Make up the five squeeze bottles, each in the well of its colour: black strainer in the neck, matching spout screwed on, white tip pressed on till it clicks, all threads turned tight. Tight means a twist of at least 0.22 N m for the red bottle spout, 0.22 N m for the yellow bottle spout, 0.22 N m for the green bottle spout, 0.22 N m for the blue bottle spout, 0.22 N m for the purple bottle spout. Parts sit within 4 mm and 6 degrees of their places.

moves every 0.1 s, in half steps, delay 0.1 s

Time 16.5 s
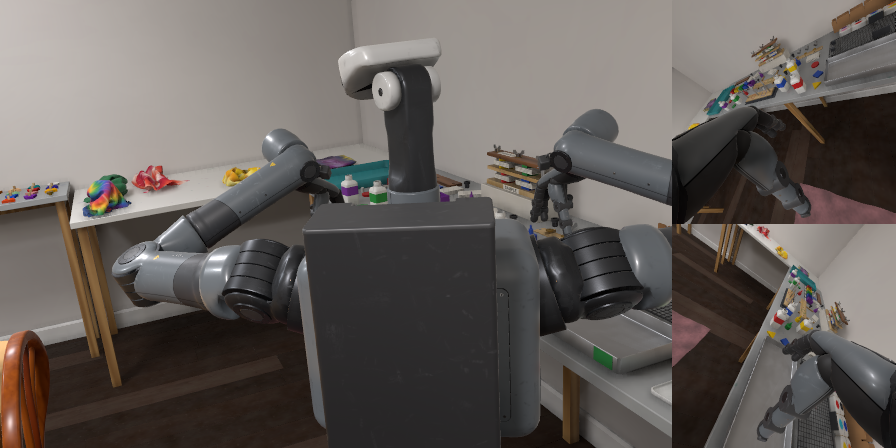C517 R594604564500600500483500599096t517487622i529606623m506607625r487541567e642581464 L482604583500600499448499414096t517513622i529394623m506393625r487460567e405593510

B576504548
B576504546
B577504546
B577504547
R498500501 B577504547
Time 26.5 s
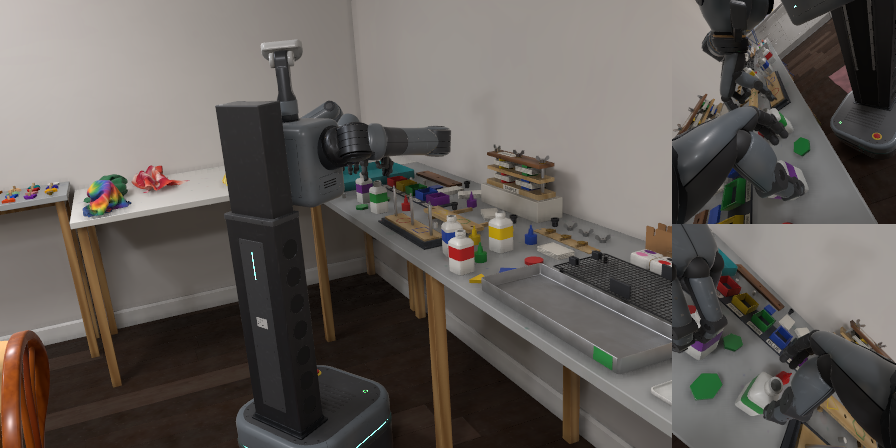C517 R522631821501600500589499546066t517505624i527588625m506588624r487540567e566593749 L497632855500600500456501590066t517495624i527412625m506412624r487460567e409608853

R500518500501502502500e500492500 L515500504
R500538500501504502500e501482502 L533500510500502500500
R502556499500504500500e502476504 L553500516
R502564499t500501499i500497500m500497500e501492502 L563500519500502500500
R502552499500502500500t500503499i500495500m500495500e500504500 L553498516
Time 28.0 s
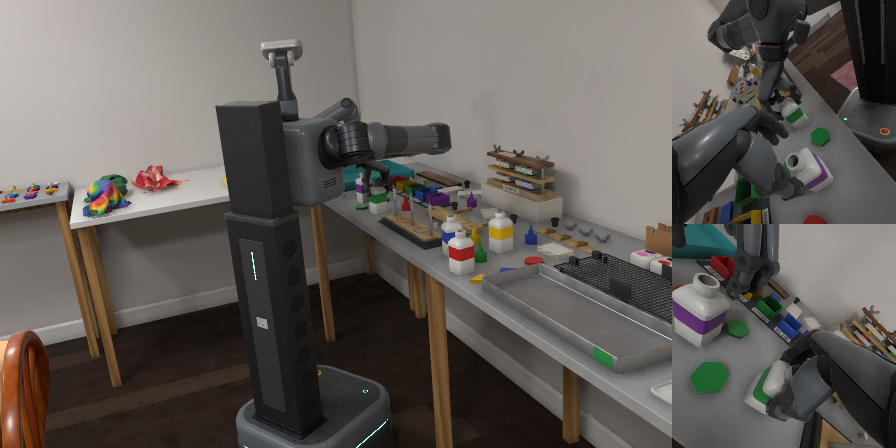C517 R522646821501600500590499543049t517512623i526578625m506578625r487540567e566591750 L511632860500600500458500591066t517495624i527412625m506412624r487460567e424606854

R508468508500492500500t501517498i499491499m500491498r500500497
R513454514500488500500r500500497
R518450521500482500500r500500497
R527460532500472500500t502516498m500492499r500500497
R538478542500462500500
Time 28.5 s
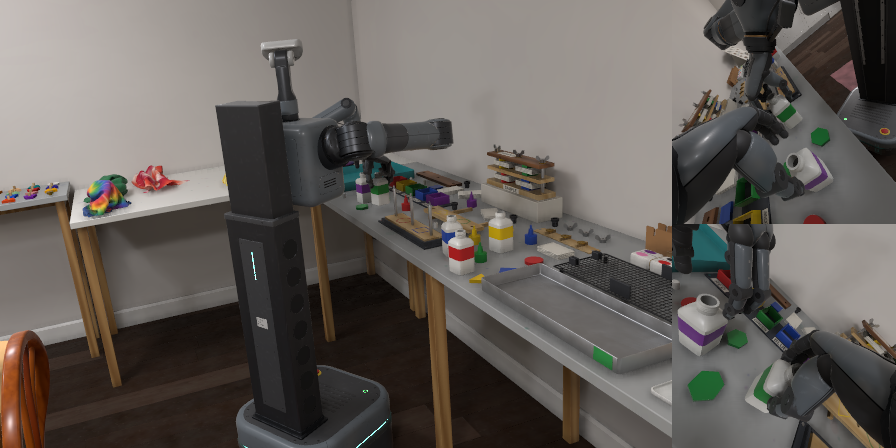C517 R525638824501600500586499551047t517514623i526577624m506578624r487540562e568587748 L511632860500600500458500591066t517495624i527412625m506412624r487460567e424606854

R551488558501448502500r500500497e516476467
R562492571501436502500
R566492576500430500500
R568490575502430499500r500501498
R568488575503432501500
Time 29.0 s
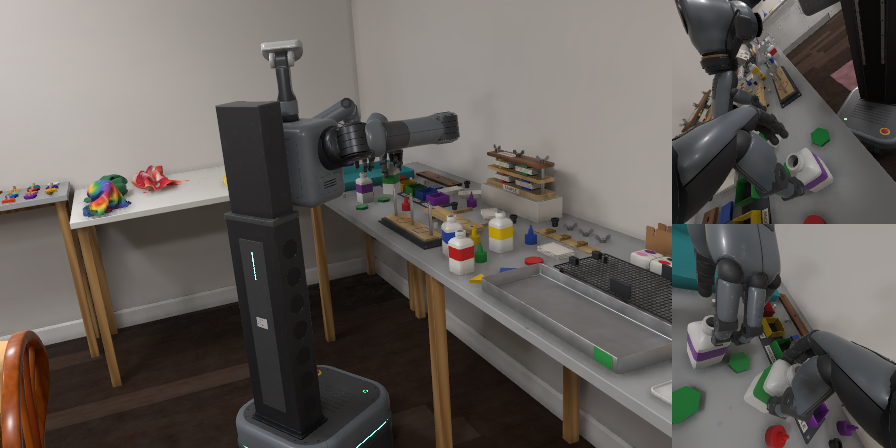C517 R538634840501600499551501586047t517514623i526577624m506578625r487540558e571582740 L511632860500600500458500591066t517495624i527412625m506412624r487460567e424606854

R568488577503432501500e494486520 Le502500499
R567492578503432501500r500502499
R562496573503436501500
R553504562503444501500
R541508550502456499500
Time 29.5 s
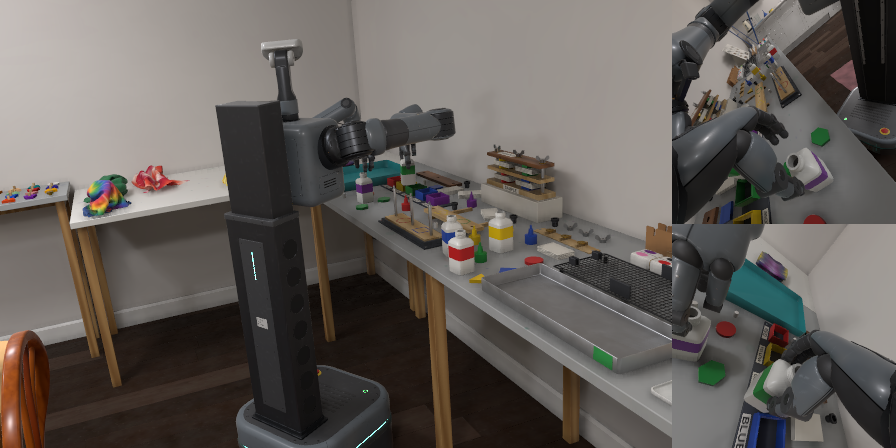C517 R556632860500600499492501600047t517514623i526577624m506578625r486543556e568580747 L511632860500600500458500591066t517495624i527412625m506412624r487460567e425606854

R528510534502470499500
R515508520502482499500
R508504508
R503500501499498498500
hold
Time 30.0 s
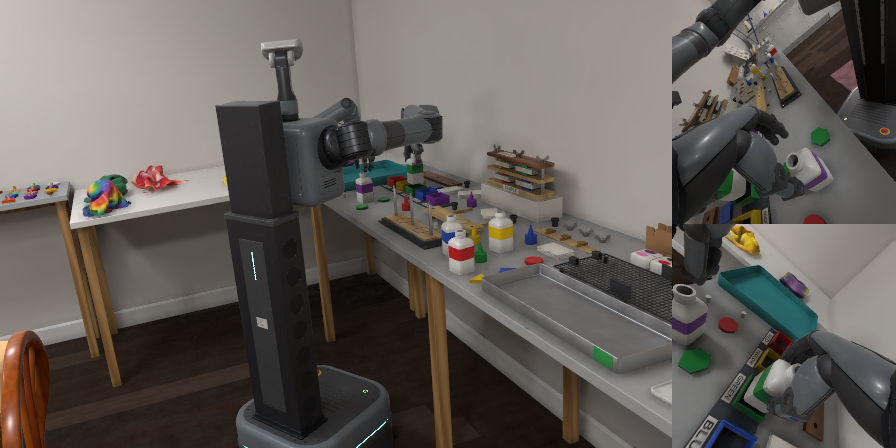C517 R562634869500600500467500594047t517514623i526577624m506578625r486543556e562584758 L511632860500600500458500591066t517495624i527412625m506412624r487460567e424606854

hold
R500504500502500499500 L500518500
R498508501 L499540498
R498516501502500499500 L499558498
R498522501 L500564500t500499499i500503500m500503500
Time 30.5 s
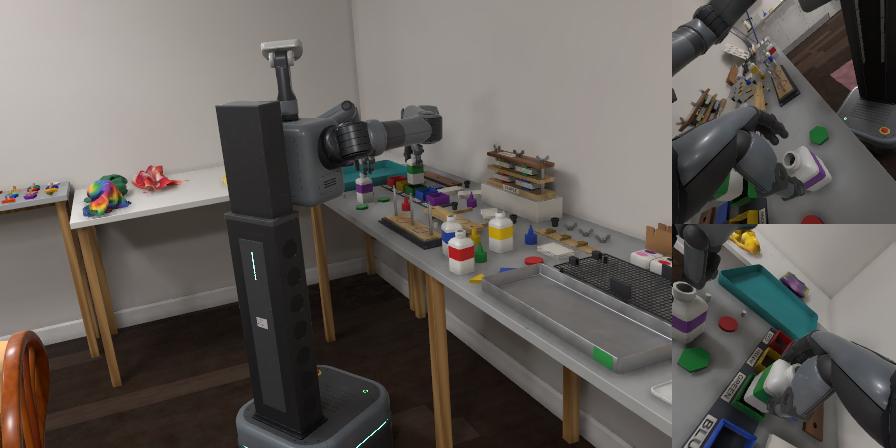C517 R562634869501600500467500594047t517514623i526577624m506578625r486543556e562584758 L511636860500600500458500591066t517495624i527412625m506412624r487460567e424608854

R499534498 L498554501t500497499i500505500m500505500
R500538500 L498534501m500505500
R500534500 L499516498t500495500i500505500m500505500
R499526498 Lt500494500i500505500m500505500
R499514498 Li500505500m500505500
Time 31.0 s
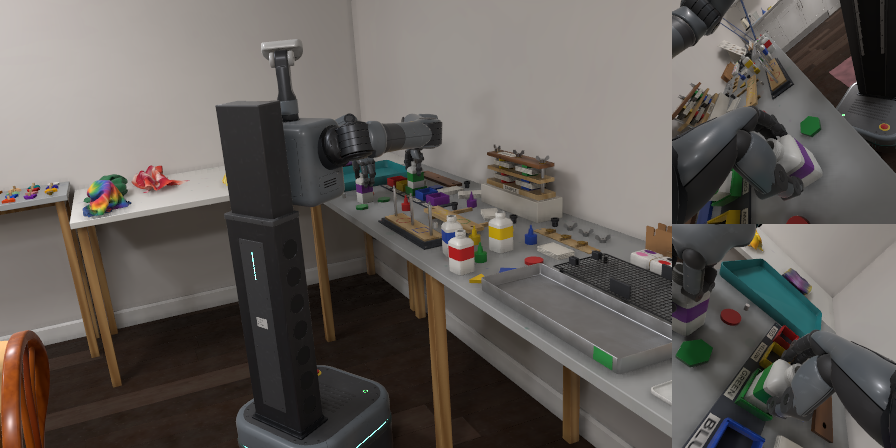C517 R562643869501600501467500594047t517514623i526577624m506578625r486543556e561588759 L511647860500600499458500591058t517492623i527417625m506417624r487460567e423613852

L500498500t500495500i500505500m500505500
Lt500500501i500505500m500505500
Lt500497500i500501500m500501500
Lt500490499i500503499m500502499r500500498
Lt501483498i500504499m500504499r500500497
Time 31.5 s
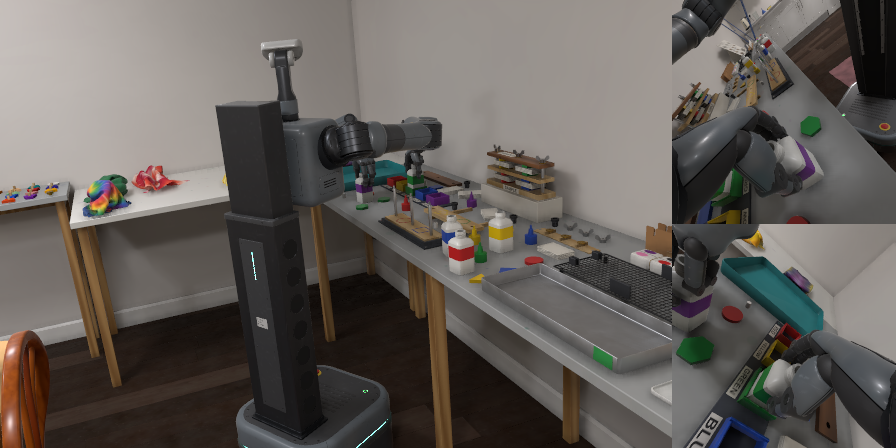C517 R562644869501600501467500594047t517514623i526577624m506578625r486543556e561589758 L511647860500600500458500591050t517489624i526423625m506423625r487460567e423613852

Lt501483498i500507499m500507498
Lt501484498i499509499m500509498r500500497
Lr500500497
hold
Rt501512499i500494500m500494499 Lr500500497
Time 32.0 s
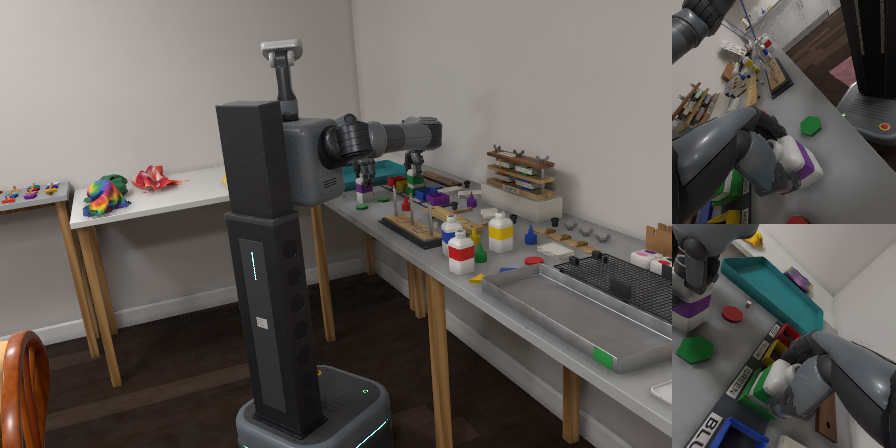C517 R562644869501600501467500594047t517514623i526577624m506578625r486543556e561589758 L511647860500600500458500591047t517485623i526422624m506422624r487460562e423613852

Rt500504500i500498500m500498500
R500498500t500499500i500501500m500501500
Rt500499500i500501500m500501500 Lt502484498r500499497
R500498500t500499500i500502500m500502500 L500496500500498500500
R501484497t500498500i500502500m500502500 L506482498500496500500
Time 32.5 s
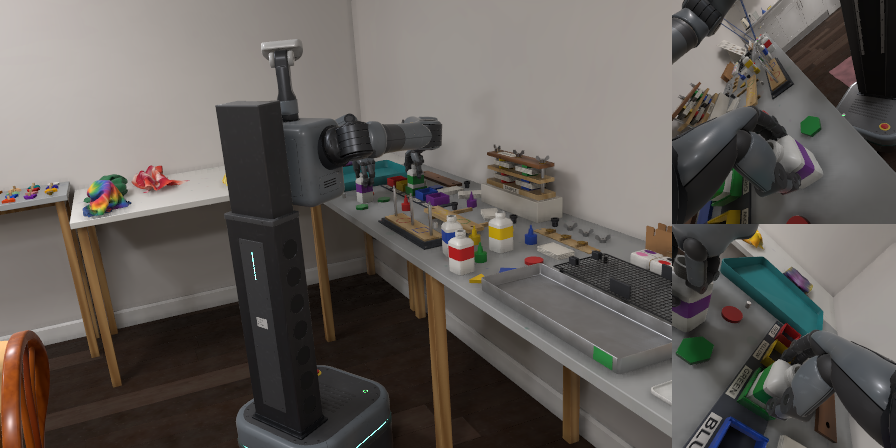C517 R562644869501600501467500594050t517512623i526579625m506579625r486543556e561589758 L511647860500600500458500591047t517485623i526422624m506422624r487459559e423613852

R504466494500502500500t500495500i501506500m500506500r500499502e508474494 L510466493500494500500
R509440485500506500500t500492500i501508500m500508500r500499505e516466482 L519452488500488500500r500499499
R514424477500510500500t500505500i500496500m500496500r500497510e522460471 L528448484500482500500
R519430468500514500500t500513500i499488500m500488500 L548462475500470500500e514490503
R526452460500516500500t500513500i499489500 L569480463500456500500
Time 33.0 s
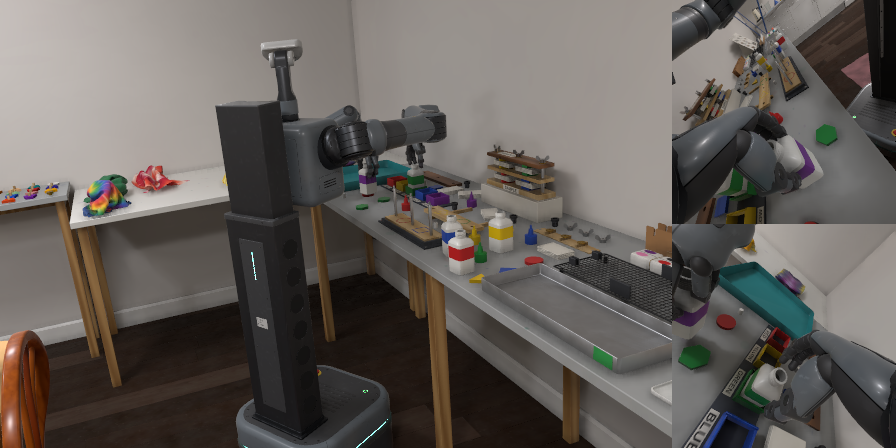C517 R565631865501600501472499596056t517510624i527582625m506583625r487541563e564582755 L516637857500600500448500585047t517486624i526422624m506422624r487458557e425610853

R540468441501526502500t500503500i500499500m500499499 L589488453500444500500
R555480420499534503500t500504499i500498499m500498499 L599492446500438500500
R563480403498540501500t500499500i500497500m500497500 L604490444502434499500
R565480398500544500500t500503500i500495500 L606490443502432499500
R566478397500544500500t500503500 L604488444501432497500
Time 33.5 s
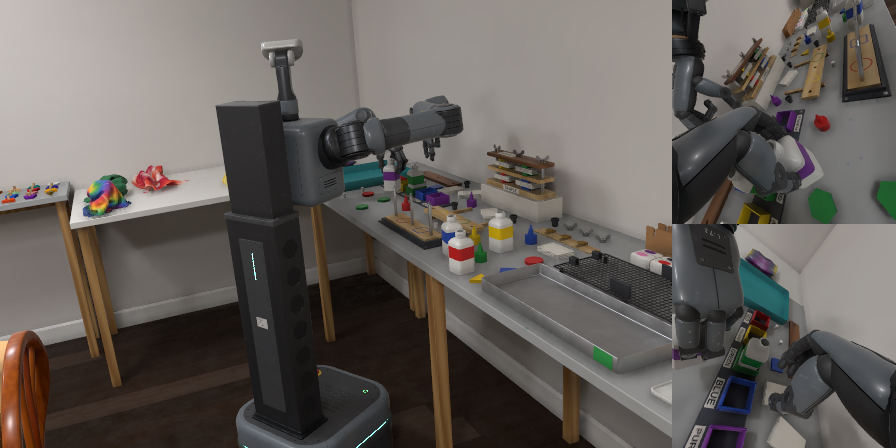C517 R579623843501600501505499600037t517519623i526572625m506572625r487540566e574575729 L543634843499600500409499541047t517485624i526422624m506422624r486458557e437611850

R567476399498544501500t500506499m500498499 L604490444501434497500
R567476399498546501500t500501500i500499500m500499500 L605494446501434497500
R566476397498546501500t500502500i500498500m500498500e491470414 L601498447502436499500
R568476396499544503500t501506499i500495499m500496499r500501498e485470415 L589504453502444499500
R567474399500544500500t500501500i500499500m500499500r500500501e481476421 L570508461502454499500
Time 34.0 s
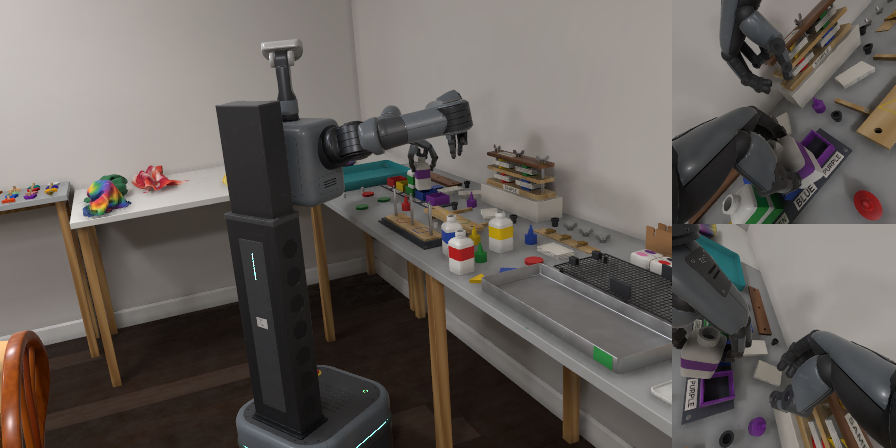C517 R596617818501600500542499591030t517523623i526570625m506570625r487540566e575570708 L568632830499600499401499489046t517485624i526422624m506422624r486458557e455609843

R565476400498544501500i500501500m500502500r500500501e478478429 L548510475501468497500
R565476400498544501500 L529510485501480497500
R567476399498544501500t500498501i500502500 L511506495502490499500
R565476398498546501500
R566476397499546498500 L500500500
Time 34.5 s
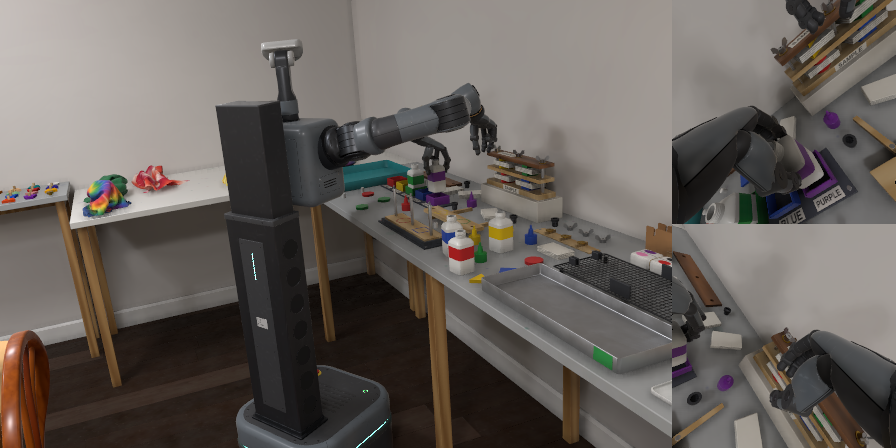C517 R614611791500600500575500566031t517523623i526570625m506571624r487540567e569564689 L577634826500600500405500468046t517485624i526422624m506422624r486458557e467608835

R567480399499544498500
R569486398498544501500
R568492396498546501500
R566494397498546501500
R564494402500542500500
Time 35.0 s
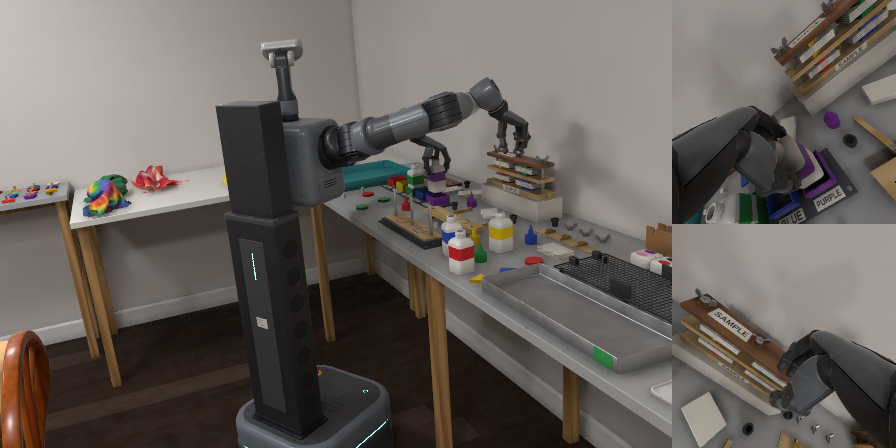C517 R632607763500600500596500529031t517523624i526571625m506571624r487540567e562561678 L577634826500600500405500468046t517485624i526422624m506422624r486458557e467608835

R557498414499536498500
R546508430497532499500
R534528448498524501500
R526552460500518500500
R522582466499514498500
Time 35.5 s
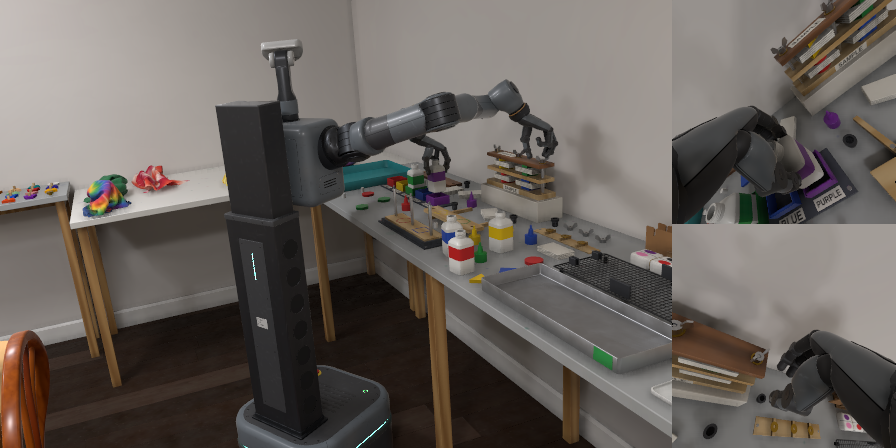C517 R645610744499600500600501500031t517523624i526571625m506571624r487540567e560560675 L577634826500600500405500468046t517485624i526422624m506422624r486458557e467608835

R522608466499514498500
R521620467500516500500
R521620467500516500500
R518604471500512500500e515520515
R513582475499510498500
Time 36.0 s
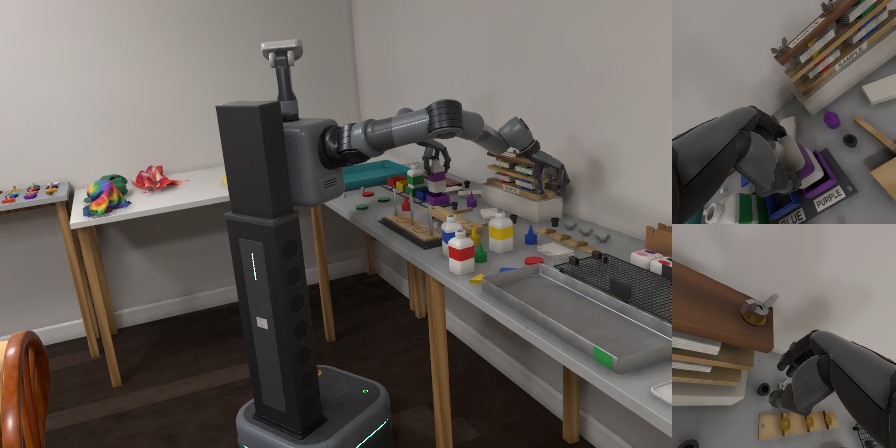C517 R651639735499600500599501486031t517523624i526571625m506571624r487540567e563566677 L577634826500600500405500468046t517485624i526422624m506422624r486458557e467608835

R509554485
R504536489500504500500
R502514495
hold
hold
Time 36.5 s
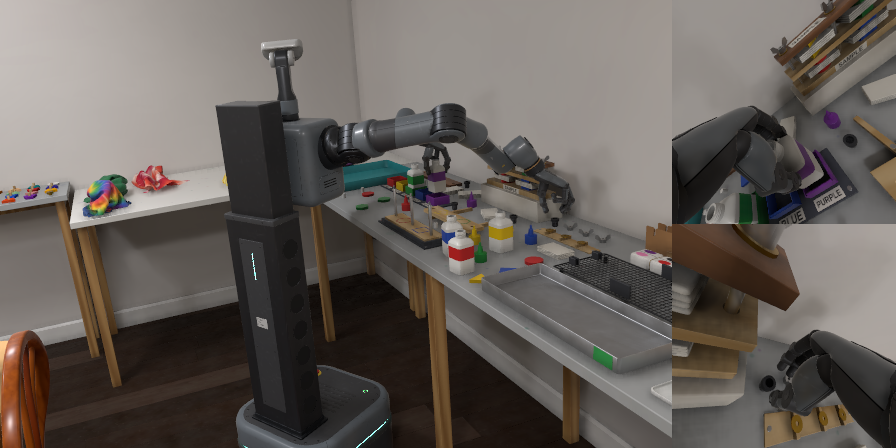C517 R653651732500600500598500482031t517523624i526571625m506571624r487540567e565569680 L577634826500600500405500468046t517485624i526422624m506422624r486458557e467608835

hold
hold
R505518507 L500504500
R508536509t500504500i500498500m500497500 L500510500500502500500t500486498i500507500m500507499r500499500
R506542508t500506500i500496500m500495500 L500518500t500487498m500506499
R502534504t500506500i500496500 L500524500
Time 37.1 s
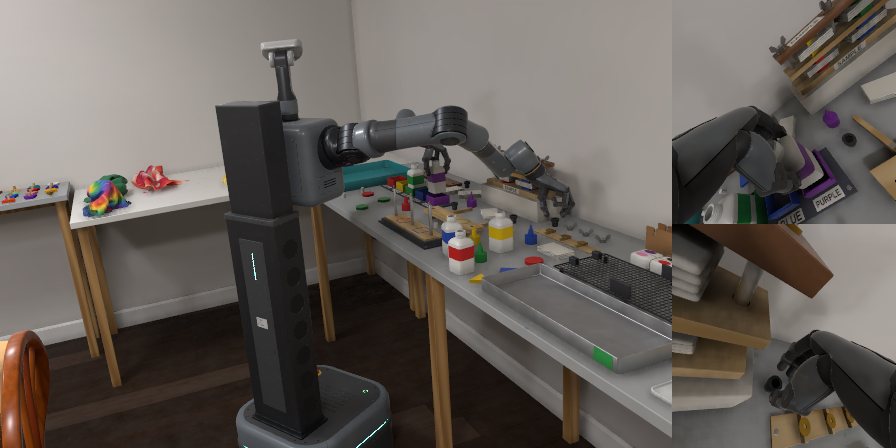C517 R654655733500600500598500482029t517525624i526570625m506570624r487540567e567571682 L577636825500600500405500469047t517485623i526422625m506422624r486457557e467608834

R500518500t500505500i500496500m500495500 L497532499t501488499i500506499
Rt500505500i500496500m500495500 L497538499
Rt500500499i500496500m500498500 L498534501
Ri500495500m500501500 L500526500t501488499m500506499
Rt500504499i500499500m500498499 L500514500
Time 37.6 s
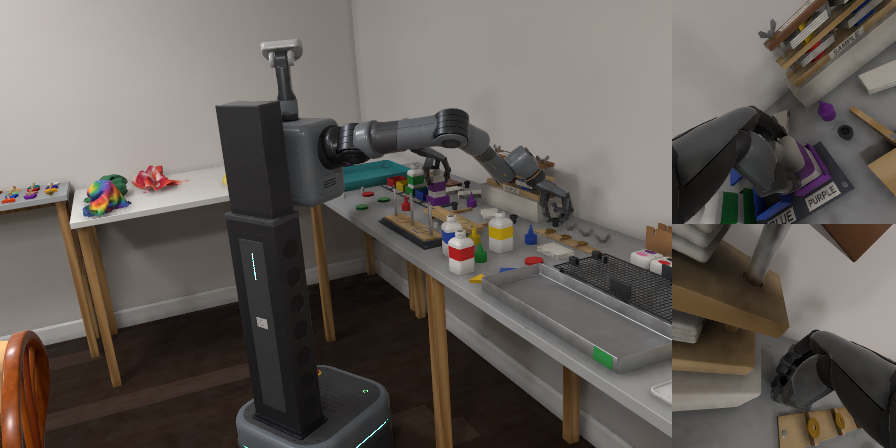C517 R655659734500600500598500482020t517529624i525564625m506565625r487540567e568573683 L577644825500600500405500469047t516486624i526422625m506422625r486457557e465612834

Rt500509499m500496499r500500498
Rt501511498i500499499r500500497
Rt501509498
Ri500496499m500494498r500500497 L500500500
Rr500500497
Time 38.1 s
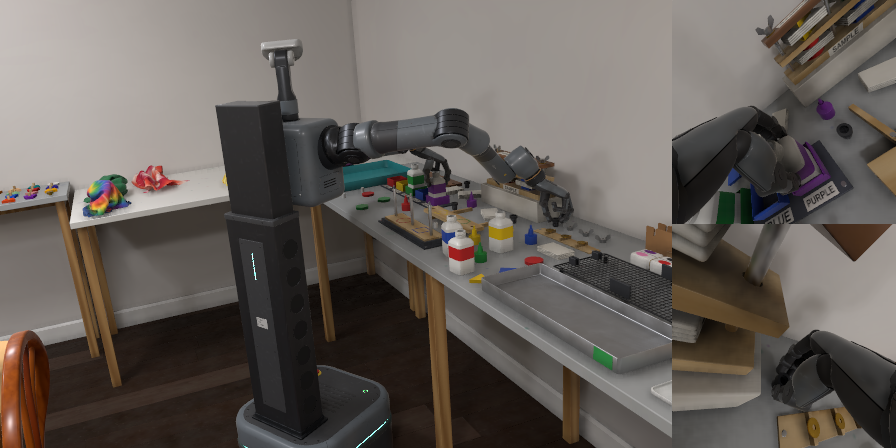C517 R655659734500600500598500482017t517531623i525564625m506566625r487540564e568573683 L577645825500600500405500469047t516486624i526423625m506422625r486457557e465612833

hold
Rt500508498r500500497
Rr500500497
Rt500509498
R498496501r500501497 Lt501491499i500504500m500504499
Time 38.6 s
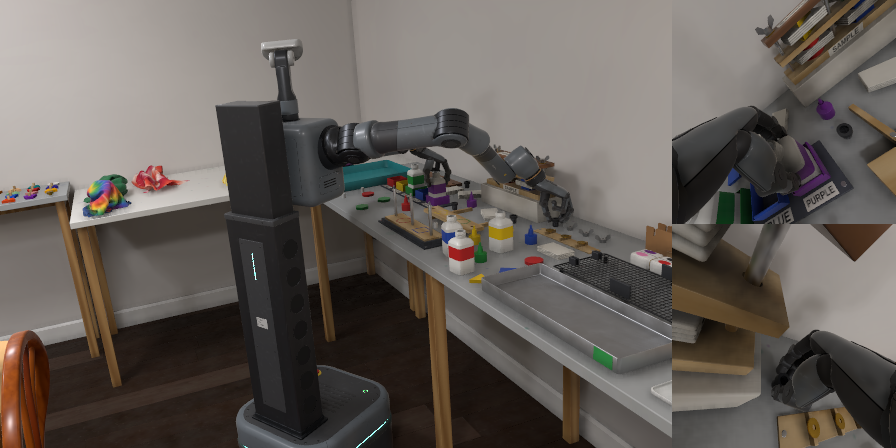C517 R655659734500600500598500482017t517531624i525564625m506565625r487540560e568573683 L577646825500600500405500469047t516486624i526423625m506422625r486457557e465612833

R497482503m500494498 L500498500t500497500i500501500m500501500
R494460507 Lt500501500i500499500m500499500
R491426515r500501499 Lt500501500i500499500m500499500
R487394521500498500500 L498498501t500502500i500498500m500498500
R484376524t501511497i500496499m500493497r500501499 L496484502t500502500i500498500m500498500
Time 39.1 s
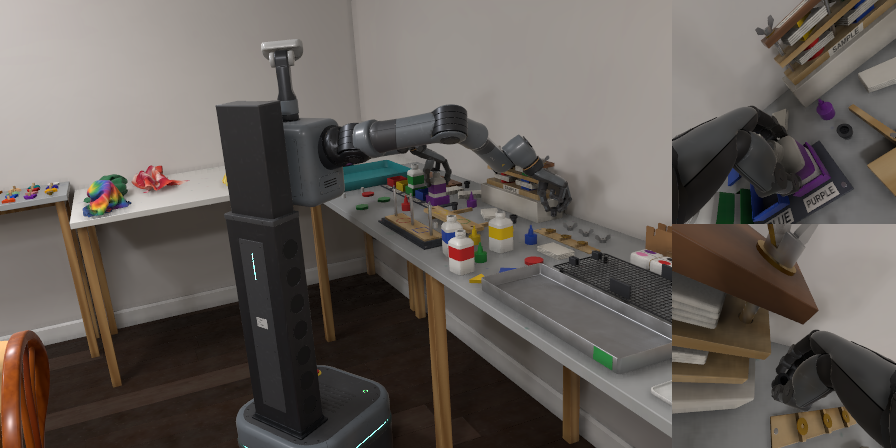C517 R653644736500600500598500483017t517531624i525564625m506565625r487542557e565568680 L577645825500600500405500469051t516488624i527421625m506420625r486457557e465612833

R483370525500496500500 L493466503t500506500i501494500m500494500r500501501
R483370525 L484442509t500507500i501492500m500492500r500501505
R483378525500498500500r500501500 L476426515t501505500
R479398531500496500500 L466432521r500501505
R475422537 L455448528t500496500i500503500m500504500r500502506
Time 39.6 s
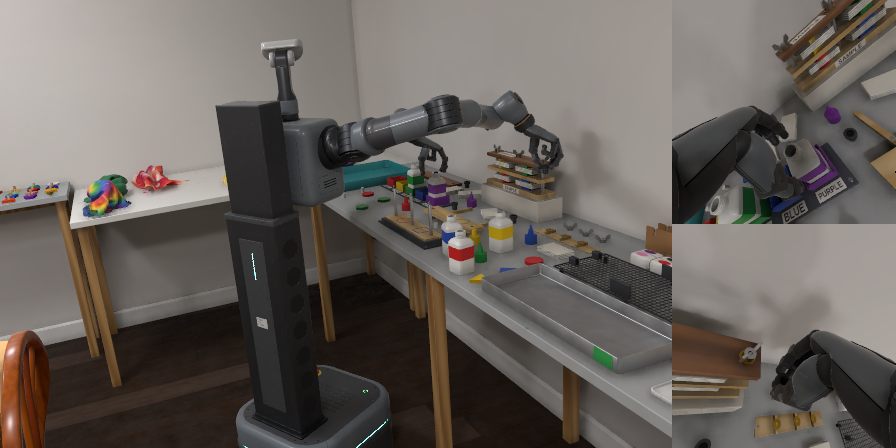C517 R648614742501600500599499485017t517531624i525563625m506565625r486543556e562562678 L573632828500600500405500469065t517494624i527413625m506412625r487458561e464609836

R470450546498496501500 L435460541t500491500i499509500m500510500
R462474558498494501500 L415466554t500488500i499511500m500512500e429504546
R447498580500490500500 L401466563t500489500i499511500m500512500e416504547
R436510598500488500500e518502531 L395464565t500490500i500505500m500506500r500500501e412502543
R426518606500488500500 L393462566t500498500i499506500m500506500
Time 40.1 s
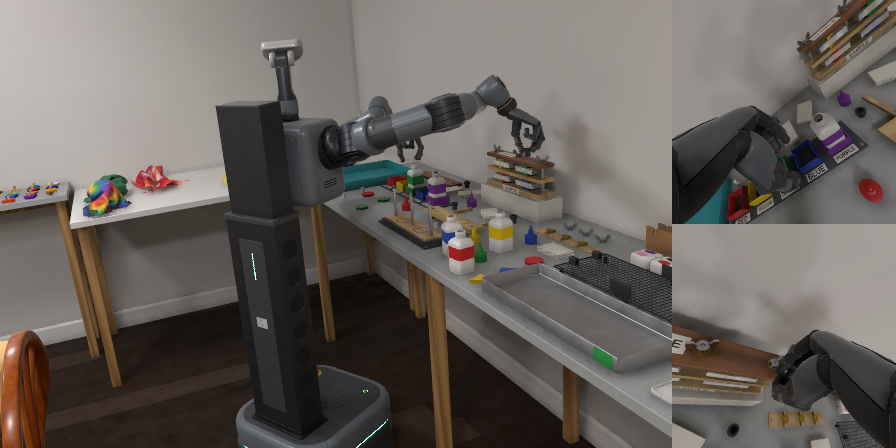C517 R637606758500600500600499491017t517531624i525563625m506565625r486543556e564562681 L553622841500600500405500469041t517482624i526424625m506425625r487460566e449609846

R426518611500488500500 L393462566t500498500
R426522611501488502500 L393462566i500502500m500502500
R426522611501488502500 L393462564t500494499i500503499m500503499r500500499
R424520611500488500500 L393460564t500499500i500501500m500500499r500500499
R424518611500486500500e522514580 L393460566t500498500r500499500
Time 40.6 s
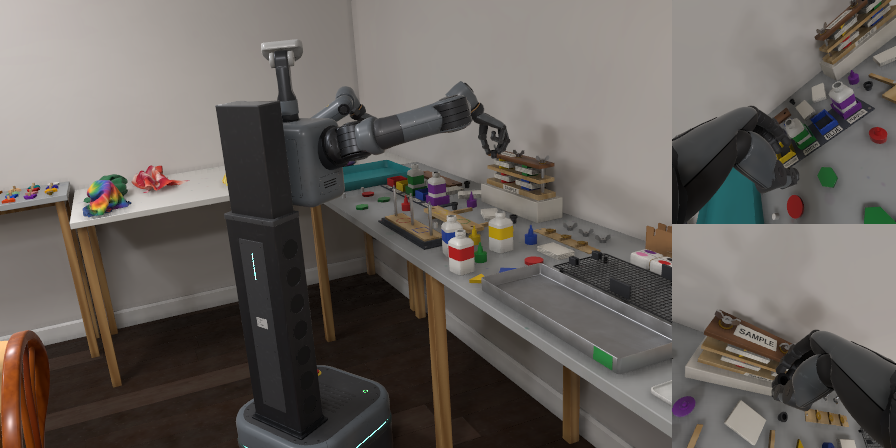C517 R615612790500600499600500503017t517531624i525563625m506565625r486543556e573566700 L521611859500600500405500469030t517477623i526430624m506431624r487460566e420609854

R424518611502486499500 L395462565m500499500r500500501
R423518610502488499500 L401464563
R425520609500488500500 L416468552
R426518611501488502500e497516599 L433474542
R426520611500488500500e488512603 L454484529
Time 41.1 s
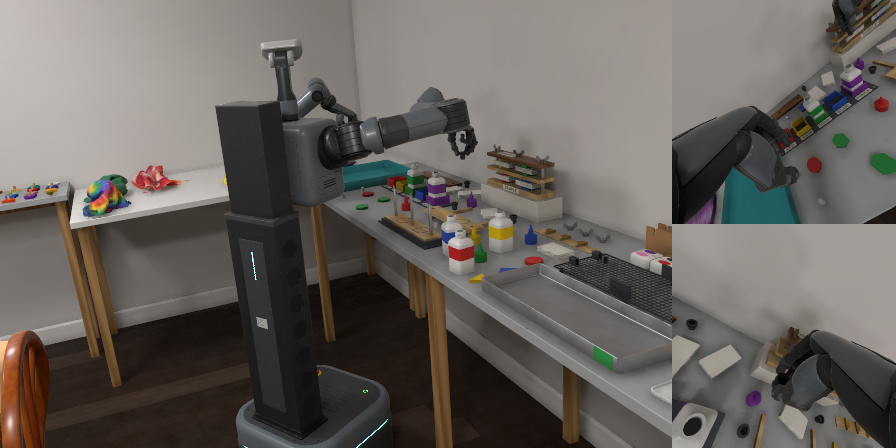C517 R597616817500600499599500514017t517531624i525563625m506565625r486543556e575570719 L499602873500600500405500469031t517477624i526429625m506430624r487460567e404606853

R426518611502488499500e480512600 L472490516
R426520611502486499500e471516604 L488494507
R425518609502486499500e462516604
R425518609502488499500e452512601 L500500500
R428518605502488499500e444510596
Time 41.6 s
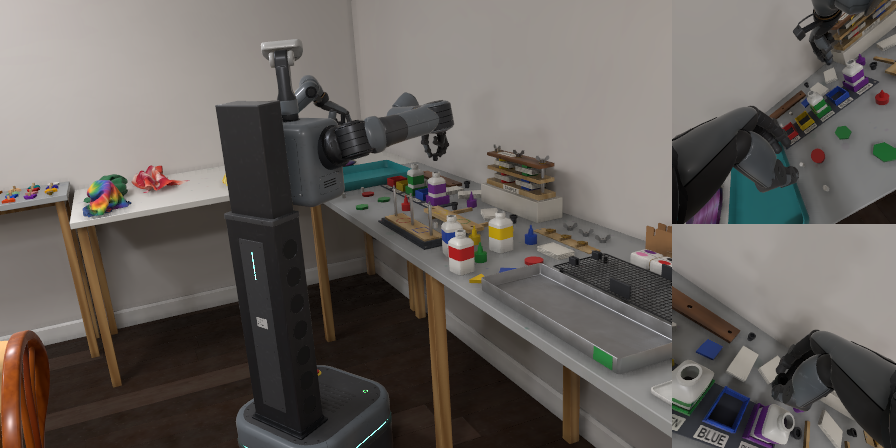C517 R577621847501600499597499525017t517531624i525563625m506565625r486543556e568574747 L494600877500600500405500469031t517477624i526429625m506430624r487460567e400605852

R437516591500490500500
R450512572501492502500 L500498500
R467506549503494501500
R481504528502496499500
R492502512
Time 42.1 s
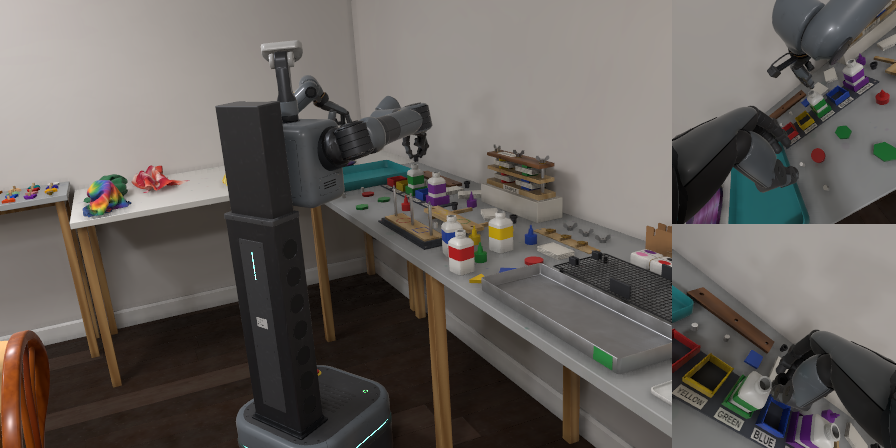C517 R562625867500600499594500533017t517531624i525563625m506565625r486543556e553577768 L494600877500600500405500468031t517477624i526429625m506430624r487460567e400605853

hold
hold
hold
R500504504502500499500
R498510510
R497516508
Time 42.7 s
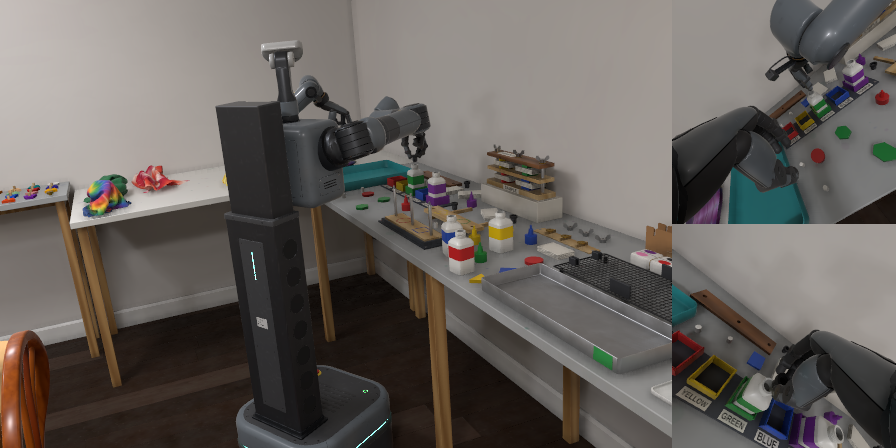C517 R562626868501600500594499533017t517531624i525563625m506565625r486543556e552578769 L494600877500600500405500469031t517477624i526429625m506430624r487460567e400605853

R499520503
R500524500
R499524498
R500518500
R500512500
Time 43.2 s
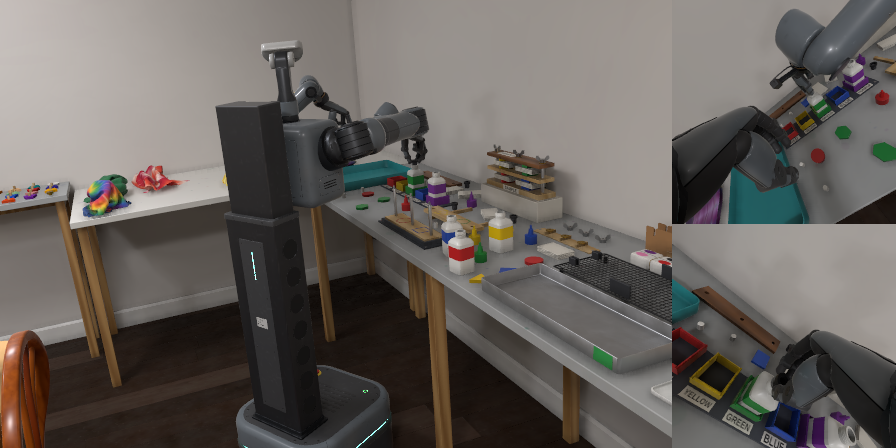C517 R562631869501600500594499533017t517531624i525563625m506565625r486543556e552580770 L494600877500600500405500469031t517477624i526429625m506430624r487460567e400605853

R500506500
hold
hold
Rt501505499i500498500m500496499
Rt500501500i500499500m500499500
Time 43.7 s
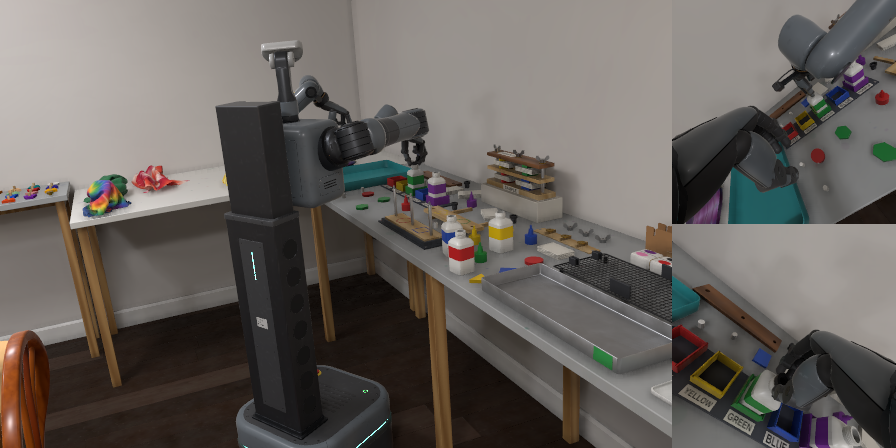C517 R562632869501600500594499533017t517531624i525563625m506565625r486543556e552581770 L494600877500600500405500469031t517477624i526429625m506430624r487460567e400605853

Rt500499500i500501500m500501500
Rt500498500i500502500m500502500
R499492498t500498500i500503500m500503500
R501482497500498500500t500501500i500499500m500499500
R504474489500494500500t500496500i500504500m500504500e515478485
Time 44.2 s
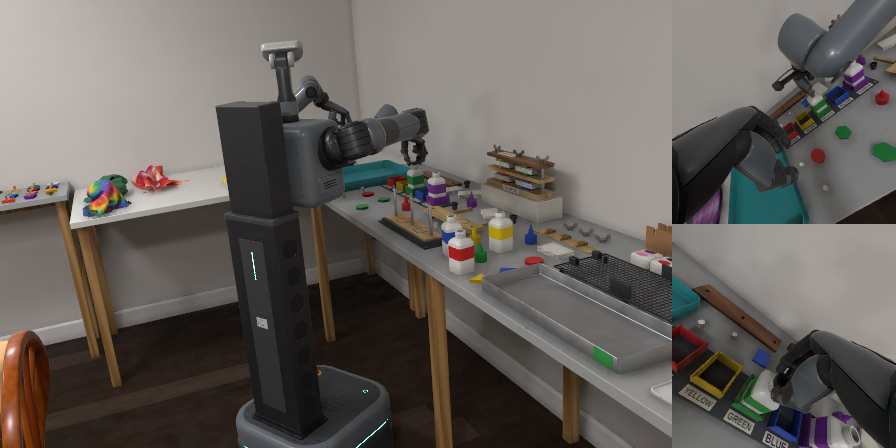C517 R562631869501600500594499533022t517528624i525566625m506567625r486543556e552580769 L494601877500600500405500469031t517477624i526429625m506430624r487460567e400605853

R507472475500488500500t500490500i501510500m500509500r500498504
R514464448500478500500t500484500i501516500m500515500r500499505
R523458422500466500500t500482500i502518500m500517500r500499505
R530452404500458500500t500485500i501514500m500513500r500499506
R531454395498452501500t500491499
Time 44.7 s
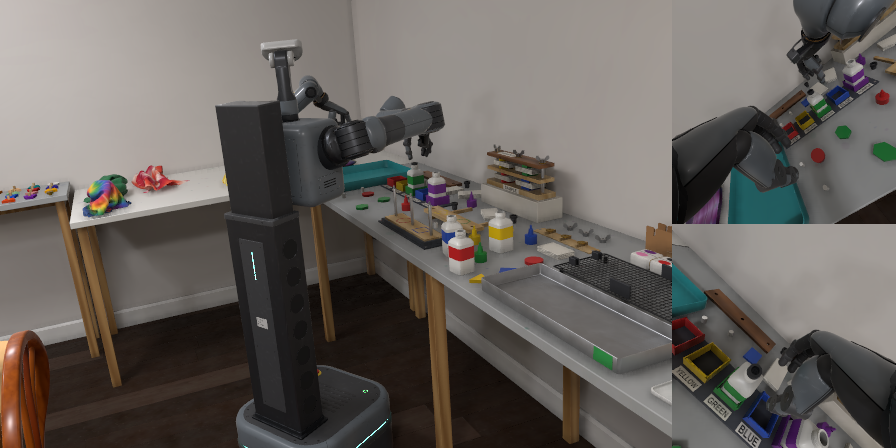C517 R566621854502600501584498555059t517510624i527585625m506585625r487541562e567574750 L494601877500600500405500469031t517477624i526429625m506430624r487460567e400605852

R530452393498450501500r500499504e549472361
R530452393498452501500e531468365
R531452395498452501500t500499500e515470365
R531454395498452501500r500500501e501472367
R531452395498452501500e487468375
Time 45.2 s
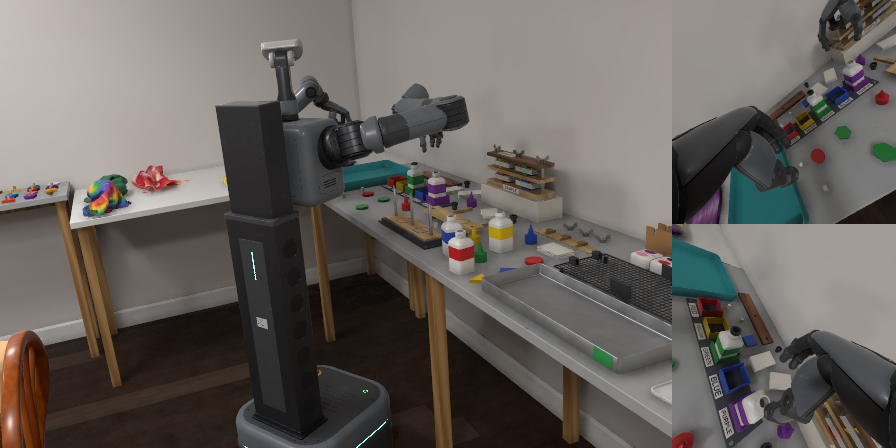C517 R575609825502600501551498586066t517505623i527588625m506588625r487540566e574567714 L494601877500600500405500469031t517477624i526429625m506430624r487460567e400605852

R529454400498454501500
R526460415499460503500
R521468432499468503500
R515478454498478501500
R510486472498486501500
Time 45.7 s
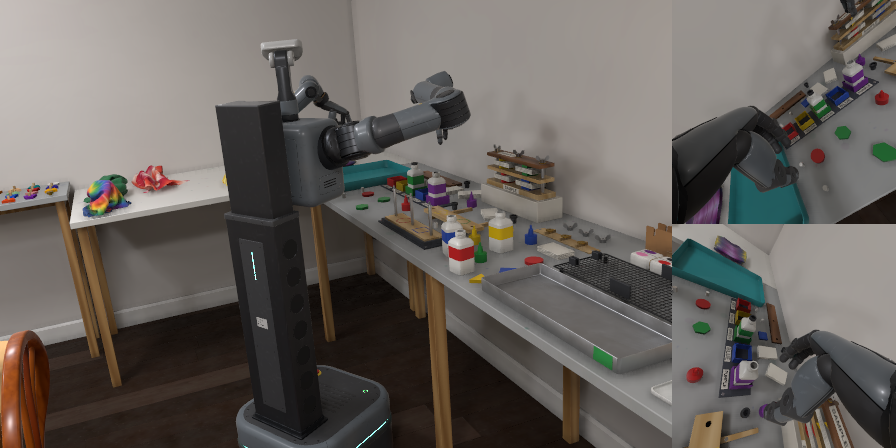C517 R580600806502600501522499598066t517505624i527588625m506588625r487541567e570562693 L494600876500600500405500469031t517477624i526429625m506430624r487460567e400605852

hold
R501498497
R500500500500500500500
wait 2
B500500506
B500500516
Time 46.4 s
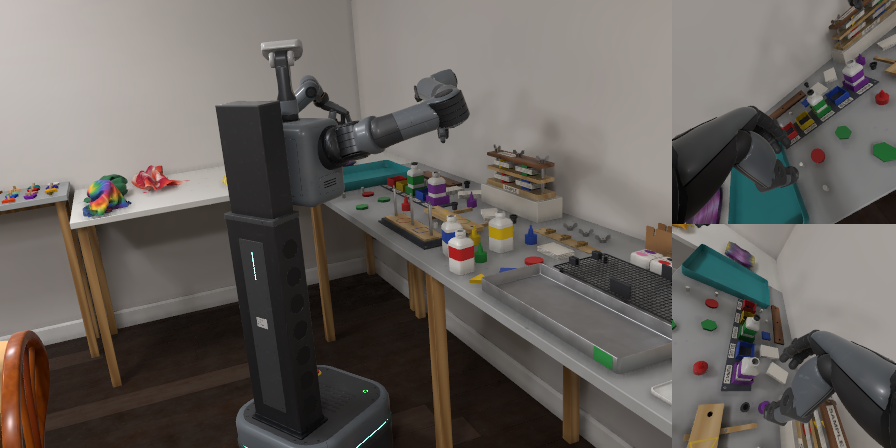C517 R581599803501600500518500598066t517505624i527588625m506588625r487541567e568561690 L494600877500600500405500468031t517477624i526429625m506430624r487460567e400605852

B500500529
R497498503 L496500502 B500500541
L494500502499498498500 B500500552
B500500560
R498500501 B500500566
